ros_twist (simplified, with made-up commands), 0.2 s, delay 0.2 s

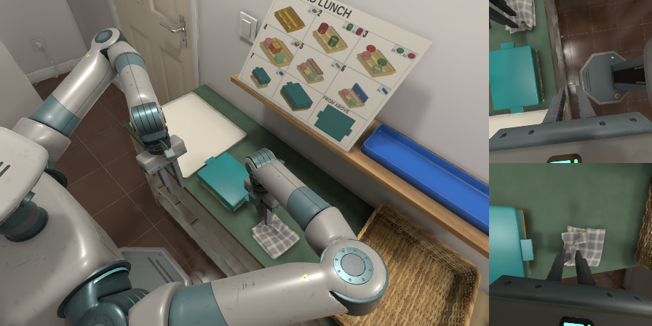R 528 -257 56, 1 -27 -96, -13 -96 26, 24. L 362 2 131, 0 -24 -97, -100 -1 0, 28. Base. Camera 171 -380 825, 49 34 -80, 69 -72 11

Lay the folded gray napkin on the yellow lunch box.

right_twist: {linear: {x: -0.022, y: -0.061, z: 0.044}, angular: {x: 0.10, y: -0.11, z: -0.62}}
right_gripper: {position: 0.024}
left_twist: {linear: {x: 0.000, y: 0.000, z: 0.000}, angular: {x: 0.00, y: 0.00, z: 0.00}}
left_gripper: {position: 0.028}
cmd_vel: {linear: {x: 0.000, y: 0.000}, angular: {z: 0.00}}
